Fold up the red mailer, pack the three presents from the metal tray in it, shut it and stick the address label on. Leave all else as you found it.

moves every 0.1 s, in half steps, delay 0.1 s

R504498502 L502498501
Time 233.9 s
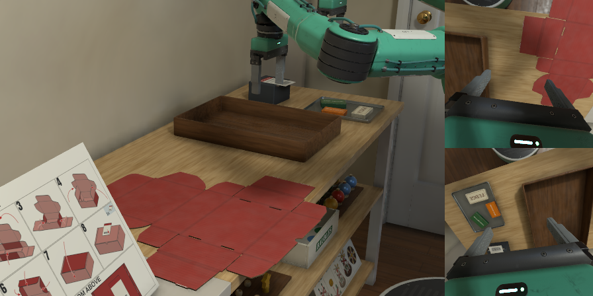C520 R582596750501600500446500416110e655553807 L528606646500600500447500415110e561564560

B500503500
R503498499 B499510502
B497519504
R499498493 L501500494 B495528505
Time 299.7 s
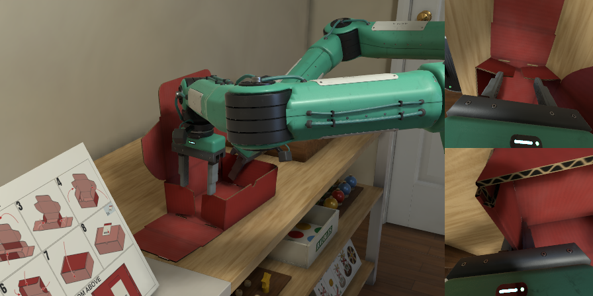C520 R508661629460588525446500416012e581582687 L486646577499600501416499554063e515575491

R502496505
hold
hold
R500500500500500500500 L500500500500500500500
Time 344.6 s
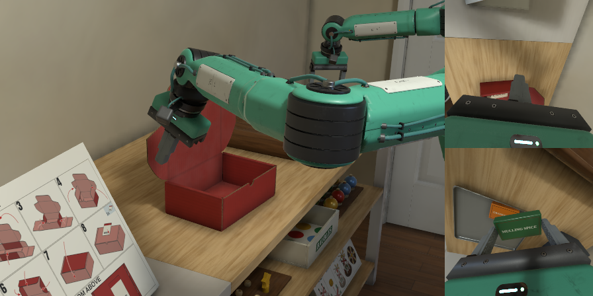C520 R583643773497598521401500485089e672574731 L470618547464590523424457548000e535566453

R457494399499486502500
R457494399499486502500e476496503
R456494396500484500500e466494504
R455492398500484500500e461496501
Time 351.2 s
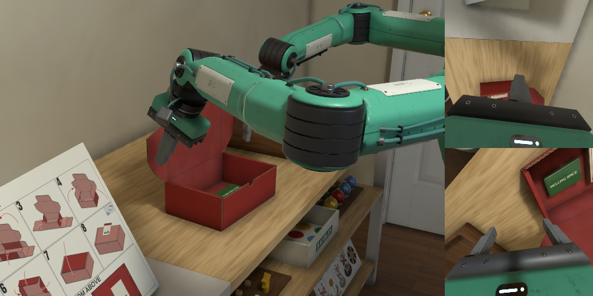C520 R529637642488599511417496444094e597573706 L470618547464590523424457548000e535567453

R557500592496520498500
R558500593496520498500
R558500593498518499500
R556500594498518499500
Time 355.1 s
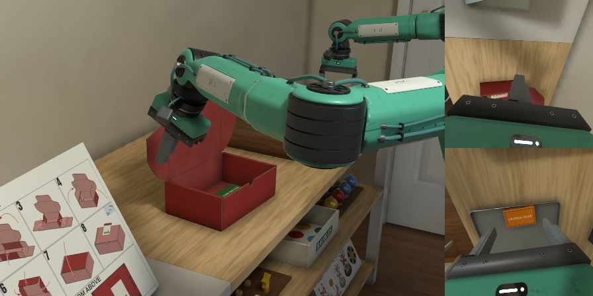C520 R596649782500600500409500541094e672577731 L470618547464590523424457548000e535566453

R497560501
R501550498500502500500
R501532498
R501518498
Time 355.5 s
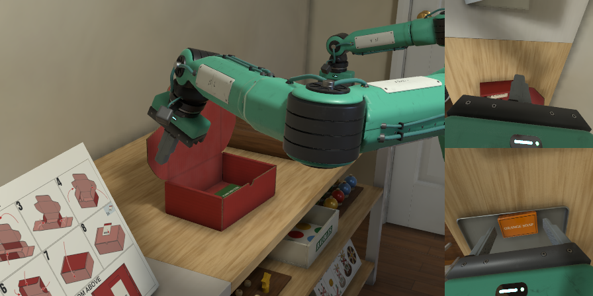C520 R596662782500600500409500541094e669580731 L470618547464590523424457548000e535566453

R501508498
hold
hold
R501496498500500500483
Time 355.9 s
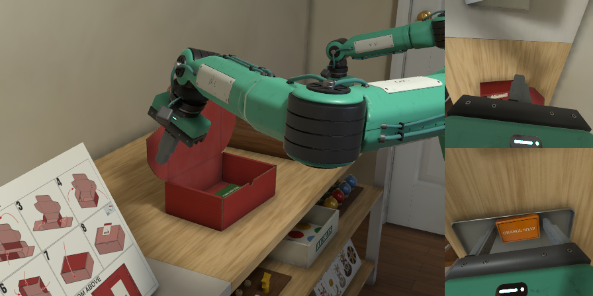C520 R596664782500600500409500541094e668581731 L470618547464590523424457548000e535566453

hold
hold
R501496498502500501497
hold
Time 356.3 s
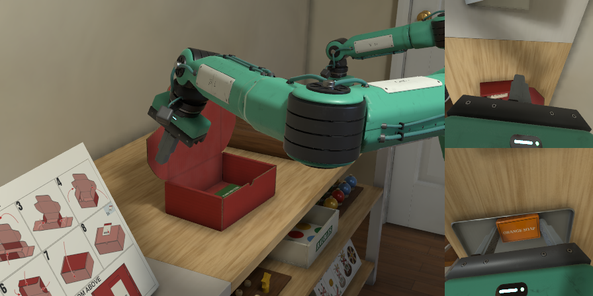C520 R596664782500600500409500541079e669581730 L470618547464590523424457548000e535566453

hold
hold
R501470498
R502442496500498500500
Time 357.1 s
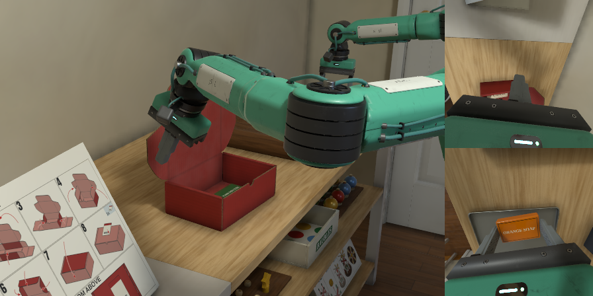C520 R593646777499600500405499532079e673576730 L470617547464590523424457548000e535566453

R462484411498480499500
R459490405500482500500
R458492402500482500500e487492502
R456492401500480500500
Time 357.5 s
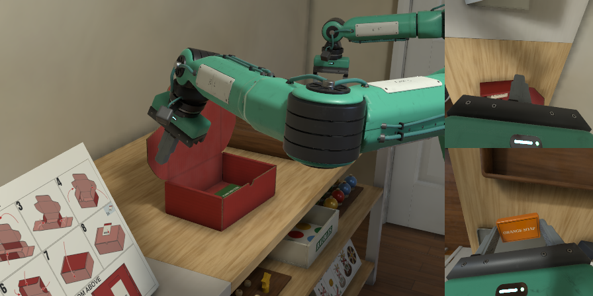C520 R584644757500600500402500518079e673575730 L470618547464590523424457548000e535566453

R455490403500480500500
R458492402500480500500
R458492402498480499500
R458492402497480501500
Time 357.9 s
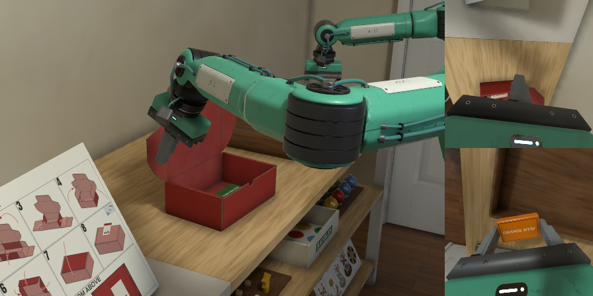C520 R575643735500600500400500502079e667575731 L470618547464590523424457548000e535566453

R457492404499482502500e452496501
R457494404500482500500
R457492404500480500500
R457492404500480500500
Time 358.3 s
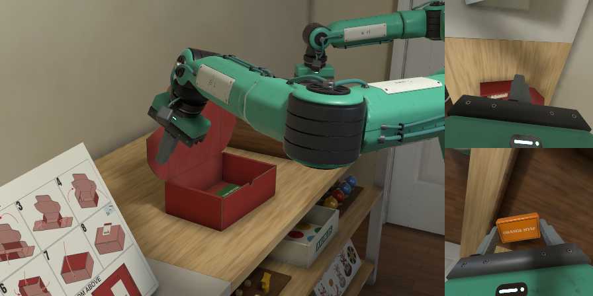C520 R565641714500600500401500487079e656575731 L470618547464590523424457548000e535566453

R458492402500482500500
R458492402500480500500e426498489
R459494405499480502500e426496485
R457492404499480502500e422498480 Le498492504
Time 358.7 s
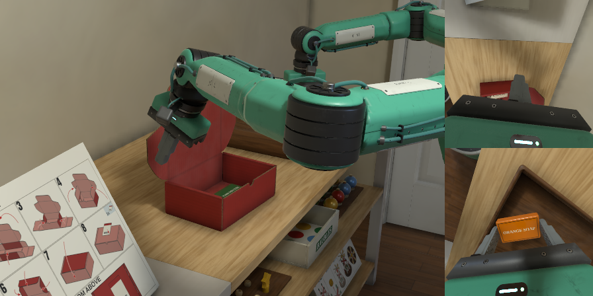C520 R555640693500600500404500473079e641575728 L470618547464590523424457548000e535566453

R457492404500482500500
R459494405500482500500
R458490402499480502500
R459492405498480499500
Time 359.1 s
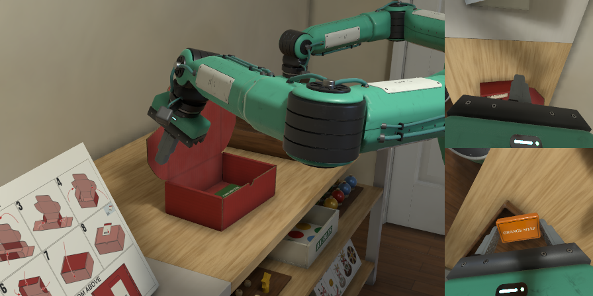C520 R546639671500600500409500459079e623575722 L469618547464590523424457548000e535566453

R457492404500480500500
R459494405499482502500e418494453
R460492403499482502500e421496448
R457492404500480500500e421500441 Le494506506
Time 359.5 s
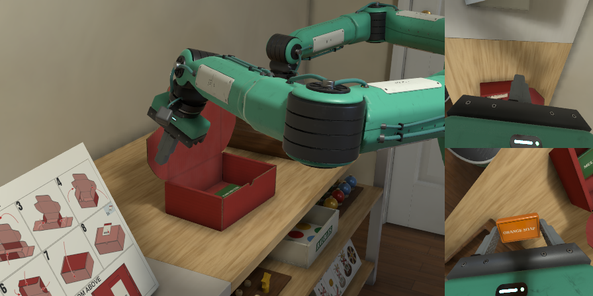C520 R536638650500600500416500446079e605574712 L469618547464590523424457548000e535566453

R456494405500480500500
R454496409499480502500
R447496414499480502500
R440496417500480500500
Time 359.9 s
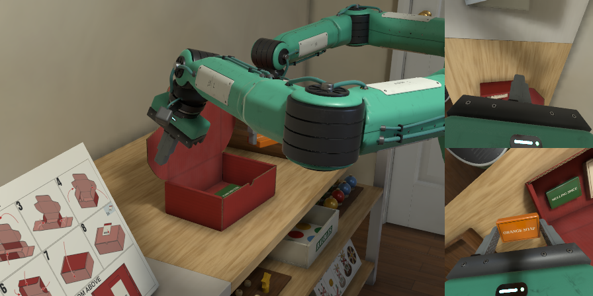C520 R525637629500600500425500434079e589575697 L469618546464590523424457548000e535567453

R435498419500482500500
R434500421499482502500
R435502419499480502500
R438504421499480502500
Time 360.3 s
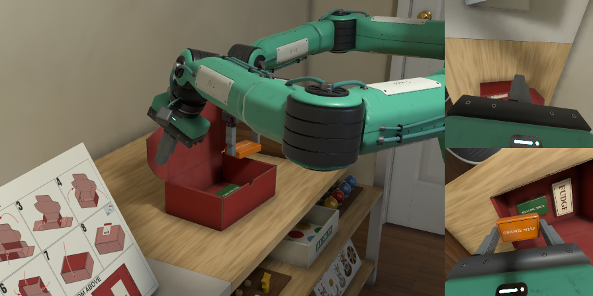C520 R510638611501600500436501423079e575576677 L469618546464590523424457548000e535567453

R439510419499482502500
R446514423499482502500
R469510451501488503500
hold
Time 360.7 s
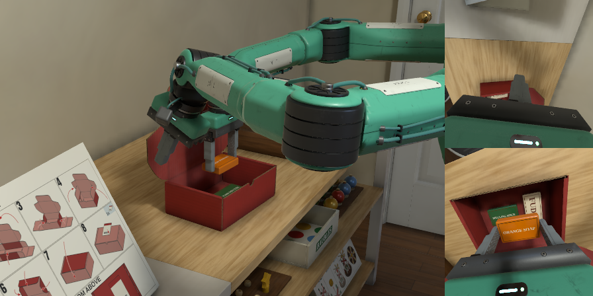C520 R499641595501600500446501416079e568578658 L469618546464590523424457548000e535567453

R502496505
hold
R502502501
R502526501
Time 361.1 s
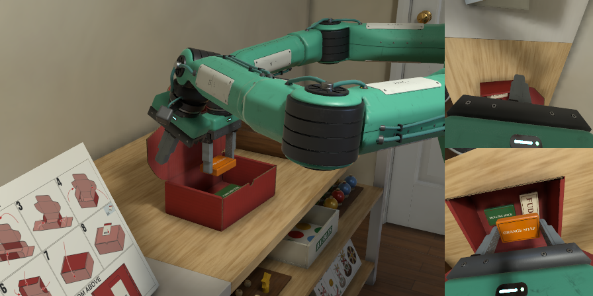C520 R499641596500600500446500416079e568578658 L470618547464590523424457548000e535566453

R502552501
R504562502
R504560502
R502548501
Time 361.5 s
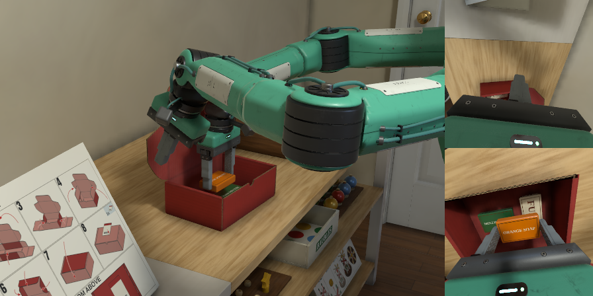C520 R499654596500600500446500416079e568585657 L469618547464590523424457548000e535567453

R502536501
R503522499
R504510500
R504502502
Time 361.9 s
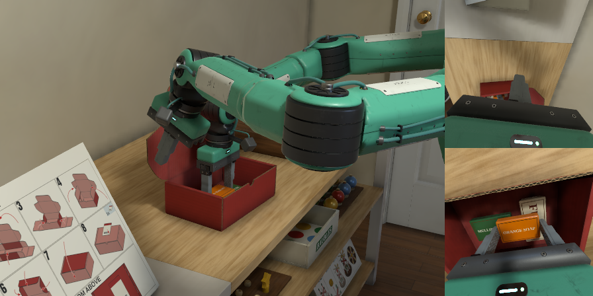C520 R499660595500600500446500416079e568588656 L469618546464590523424457548000e535566453

R504500502500500500510
R502500501500500500509
hold
hold
hold
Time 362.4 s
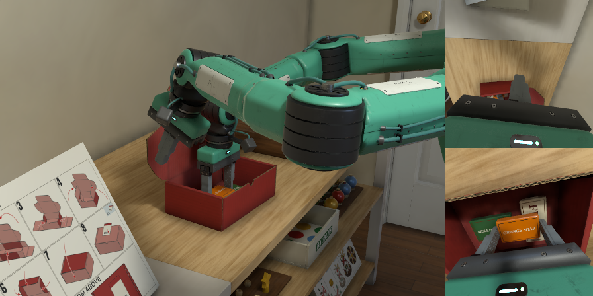C520 R499660596500600500446500416079e568588656 L470618547464590523424457548000e535567453

hold
hold
hold
hold
hold
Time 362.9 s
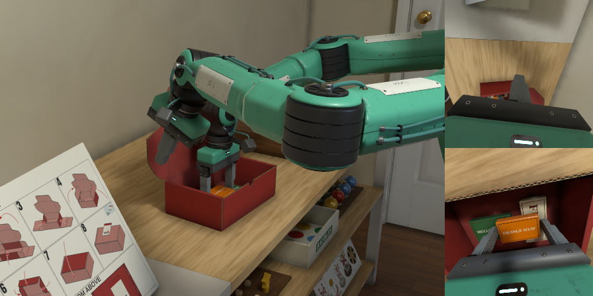C520 R499660596500600500446500416088e568588656 L470618547464590523424457548000e535567453

R505496503
hold
hold
hold
R502454501498502508500
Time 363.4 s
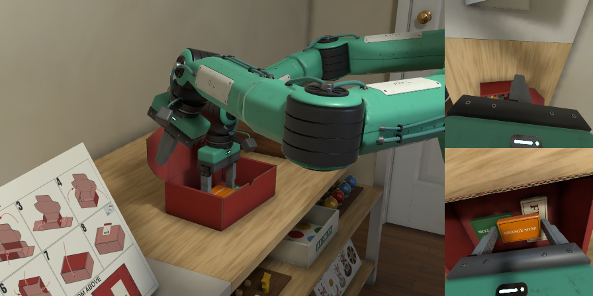C520 R499660596500600500446500416088e568588656 L470618547464590523424457548000e535567453

R501410503495502518500
R508406518496502520500
R521428537496502520460 L504492505499500497540
R534452559496504520460 L500476525500502487540
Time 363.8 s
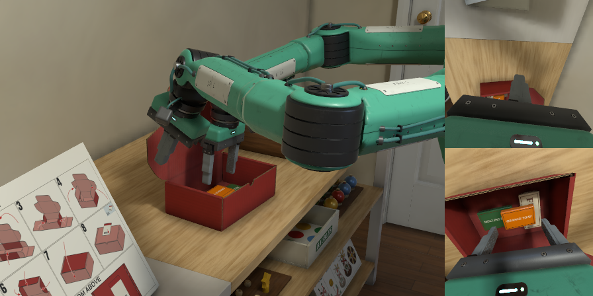C520 R500644598488599498445491417088e572578669 L470618546464590523423457548000e534566453

R546472579495504518460 L497456546504504477540
R550482589495502518500 L496444557505504471530
R552484588497502519500 L497442555505504471500
R551484587497502519460 L497446555505506471500
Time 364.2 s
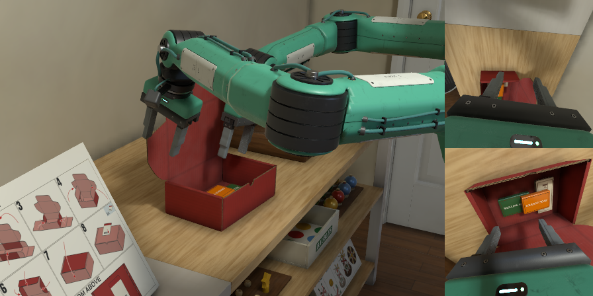C520 R509638615473596494445480419056e585575693 L468608556482595526418471549062e526562465

R547482589497502519460 L496452557505506471500e462480575
R532480595497504519460 L495462563505506471500e462484582
R520478597497504519479 L492472569506504472500e464492587
R507476600495502518500 L490482572506504472500e467496594
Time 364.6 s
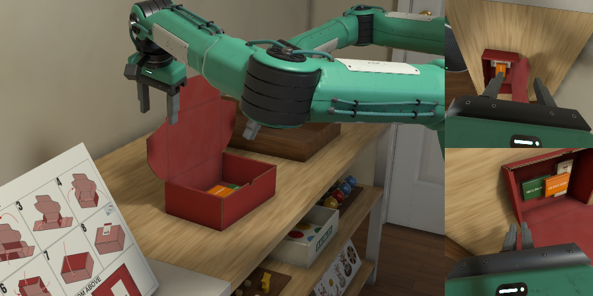C520 R517634636459591493447470421000e604575711 L467599569505595530416488552062e519559481

R503474595495502518500 L489486569505504473500
R501484560498502512500 L497490544502502483500
L502496513
R502496496
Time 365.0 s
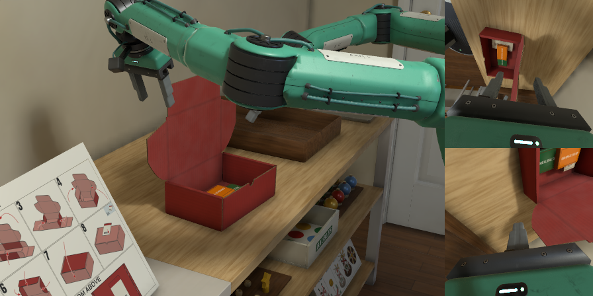C520 R518630652449586491450462422000e615576718 L465597582521592533416500554062e515559494

hold
hold
R501500503
R501500503 L503498504
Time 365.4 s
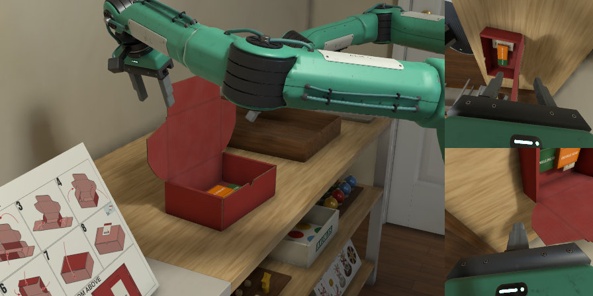C520 R518630651449586491450462422000e615576718 L465597581521592533416500554062e515559494

R500500500 L503498504
R500500500
hold
hold
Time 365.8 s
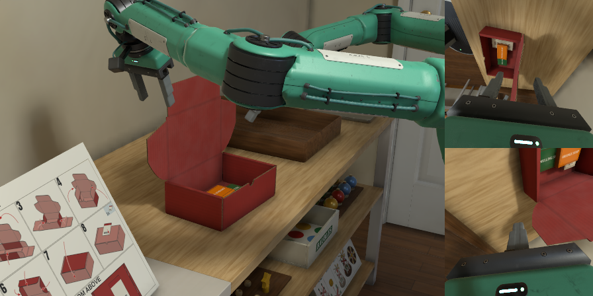C520 R517630652449586491450462422000e615576718 L465597582521592533416500554062e515559494

R470498513 L528500531
R441498525 L551502562500502500460
R440498510 L546502562500502500460
R454498489501500498500 L530500541500500500460e495494527
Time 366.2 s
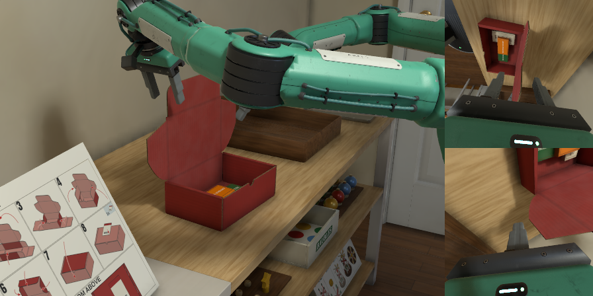C520 R507631655450586491450462422000e610576715 L472598591521592533416500555036e514559498

R475496470 L517498519500500500464
R497496464
R519498465
R534498462499500502500
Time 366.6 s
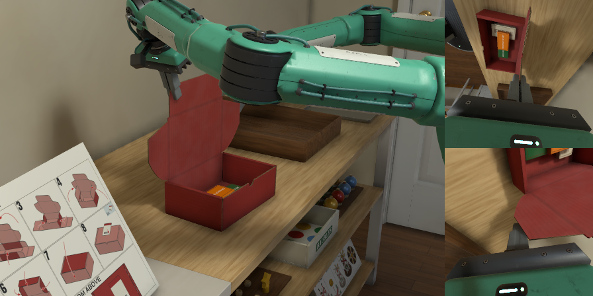C520 R505630648450586492449463422000e605576712 L473598593521592533416500555002e514558499

R537498457e498498499
R532498449e487496491
R520498443e476496482
R507498442
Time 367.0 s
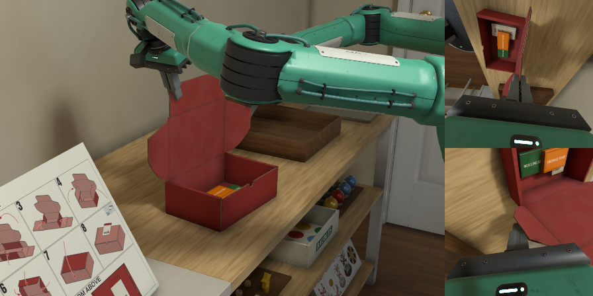C520 R511630637450586491449463422000e602575710 L474598594522592532417500556002e514558500

R491498445
R489500449499498497500
R522512451492494489500
R563524452485490481500
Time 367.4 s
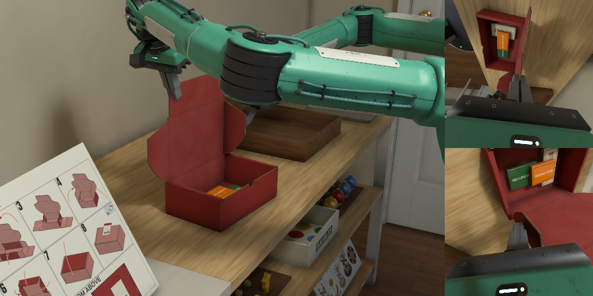C520 R512632626453588489449463422000e596576705 L473598593522592532417500555002e514558500

R578542458482488474500
R571554466481486472500
R549556477482486474500
R525550488485488478500 L499498502501498503500
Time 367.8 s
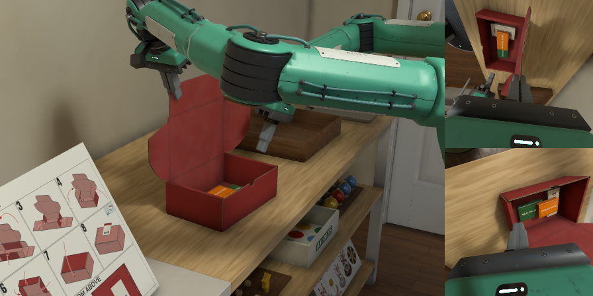C520 R526642618473592473450463422000e598583706 L474598594521592533416500555002e514558499

R512540495490494485500 L491500509508500514500
R505526498 L481502515516500525500
L478506515519500531500
R504520500 L475510516521498532500
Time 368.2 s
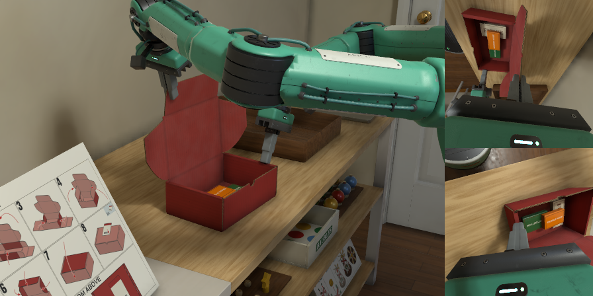C520 R527646618479592468450461423000e599587706 L470598596508591541418483554002e514560495

L475514516523498533500e505518466
L478518515523500533500e506514469
L479520514521500532500e507520470
L482522513521498532500
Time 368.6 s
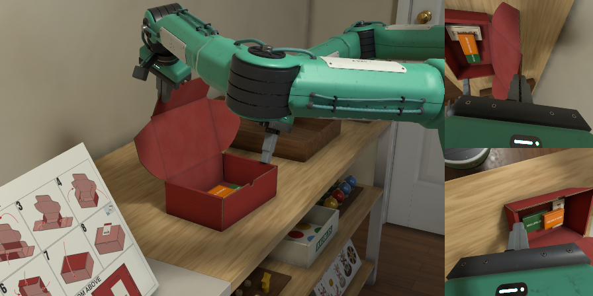C520 R527646618478592468450461423000e599587706 L466601599487582555425455549002e516563488

L483524511519498531500
L486524508519500531500
L490524506520500529500
L493524505520498529500
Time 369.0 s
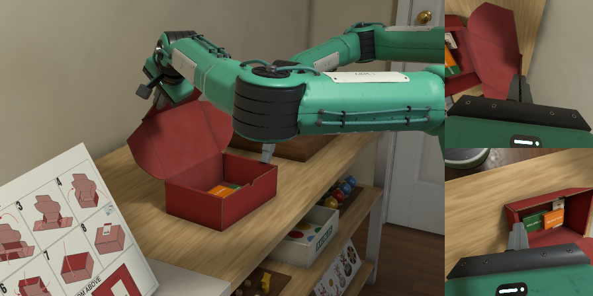C520 R527646618479592467450461423000e599587706 L462606601469568567439432540002e518570480

L494522503520498529500
L497520501519500528500
L500518500519500528500
L506514497518500526500
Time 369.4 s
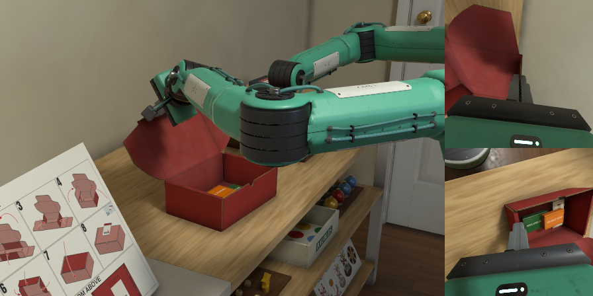C520 R527646618479592467450461423000e599587706 L462610602455548575457414528002e521577474

L521494486507500508500e511508481
L536474476494500490500e510466478
L549464468489500483500e512452474
L557466463489500483500
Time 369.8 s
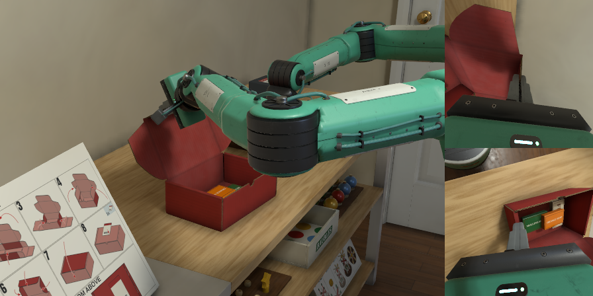C520 R527646618479592467450461423000e599587706 L469605597455549575456415529002e524574468

L561476458493500487500
L564486458
L566498458506500506500
L557506463508500511540
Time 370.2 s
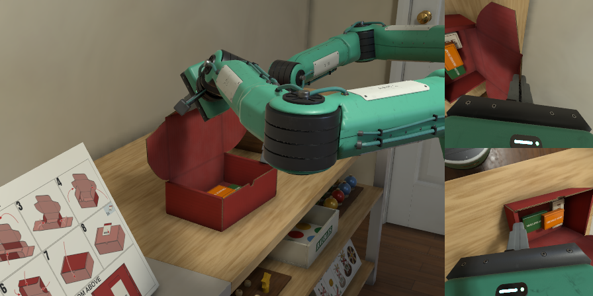C520 R527646618479592467450461423000e599587706 L482602588456551574453417530002e530573458

L516500484499500497540
L470492502488500480533
L454492497482502470500
L456494476481502467500
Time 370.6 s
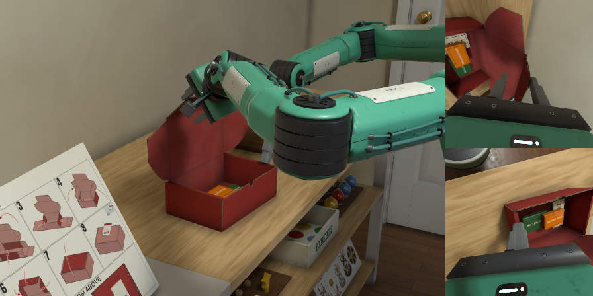C520 R527646618479592467450461423000e599587706 L480602585462560571445424535046e530570459

L460498465483500468500
L461502467483500468500e484484525
L459508475482500465500e478484536
L456516481482500465500
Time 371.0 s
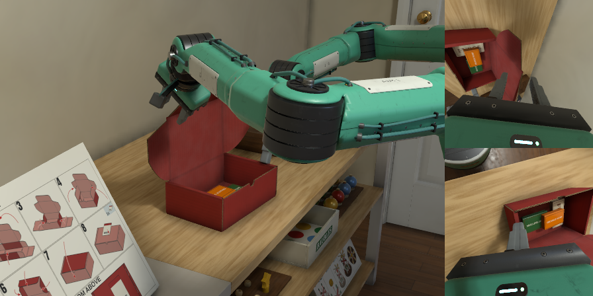C520 R527646618479592468450461423000e599587706 L470603578480576562429445544046e527566463

L457522483483500468500
L458524484483500468500
L468532483483500468500
L477540483483500468500
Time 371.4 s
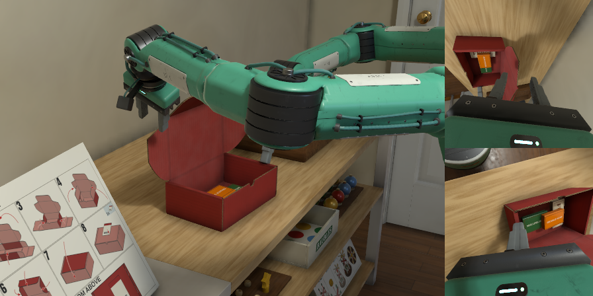C520 R527646618479592467450461423000e599587706 L462608574501585553418471549046e521567474

L483546481481500469500
L486544483482500470500
L493528492489500483500
Le493500517
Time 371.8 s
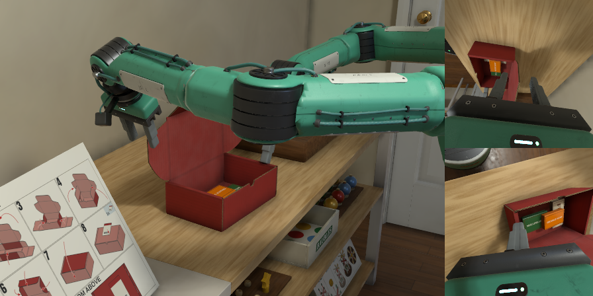C520 R527646618479592467450461423000e599587706 L458617570520588543415494552046e517569484

L503500499500500500500
hold
L502500501
L503500506
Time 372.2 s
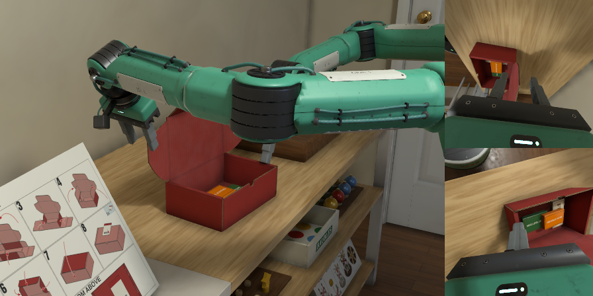C520 R527646618479592467450461423000e599586706 L458617570520588543415494552046e517569484

L521514528
L538528548500500500462
L532524542500496500500
L522512523500490500500
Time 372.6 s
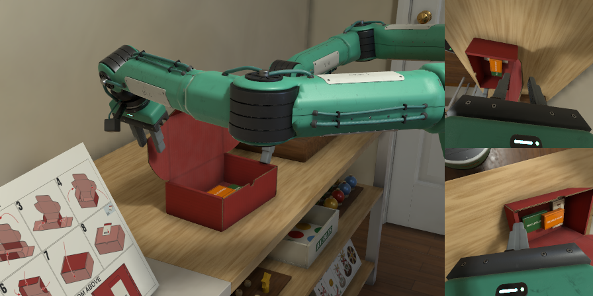C520 R527646618479592467450461423000e599586706 L464622578519588543414494551016e516571486

L515504506500480500500
L515502497500468500500e513490468
L515500494502462501500
L514498496500462500500
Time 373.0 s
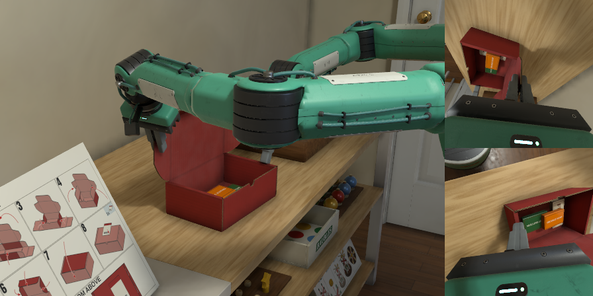C520 R527646618479592467450461423000e599586706 L467623578509588547405493531006e519570479

L514498496500462500500
L514498499500462500500
L516498500500462500500
L515498501500462500500
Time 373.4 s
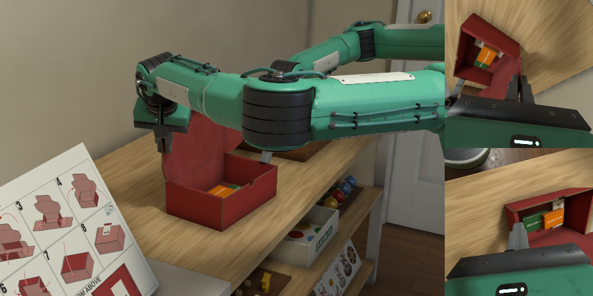C520 R527646618479592468450461423000e599586706 L470623577495588547400494502006e521568473

L515498501500462500500e507486488
L516498504500462500500e505484491
L516498504500462500500e504486497
L516500504499466502540e501486503
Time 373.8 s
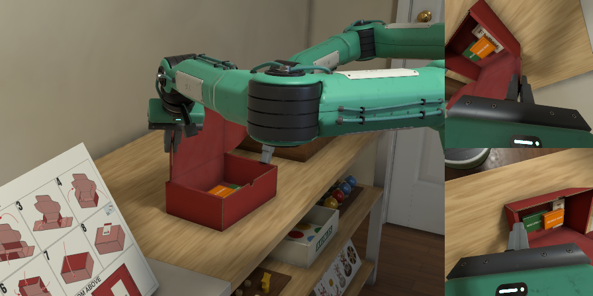C520 R527646618479592468450461423000e599586706 L473623577482588544404493474006e523565470

L518506501494486511540e501496498
L521514495489508519540e500496500
L523520492485518524537
L522520494485520524500
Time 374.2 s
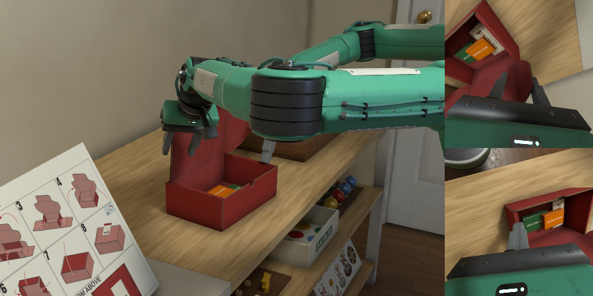C520 R527646618479592468450461423000e599586706 L477625576471588538406479475066e523563470

L522520494485520524500
L523520492485520524500
L522518494487522520500
L522518498489524519500
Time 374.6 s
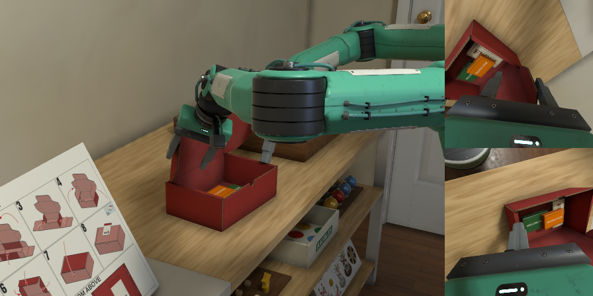C520 R527646618479592468450461423000e599586706 L481630575461586534408461492066e524564468

L519516499492528514500
L518512501495532509500
L515512501497534505500
L515512501497534505500
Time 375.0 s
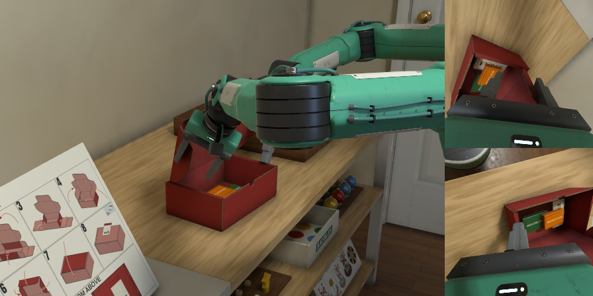C520 R527646618479592468450461423000e599586706 L484633574462584539413454515066e526566465

L513510505496534507500e504498493
L514510508496534507500e501496498
L511510508498534508500
L510512507498532508500
